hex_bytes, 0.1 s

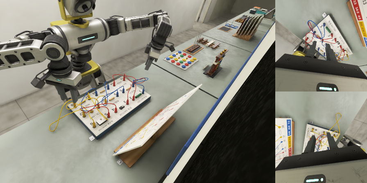R -221 425 401, 0 100 0, -98 0 21, 38. L 98 424 686, -21 97 8, -10 6 -99, 32. Base. Camera 1470, 7 67 74, 99 -11 0

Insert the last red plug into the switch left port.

800800800800800800A8285370E7487B489A6CDAF2800800800
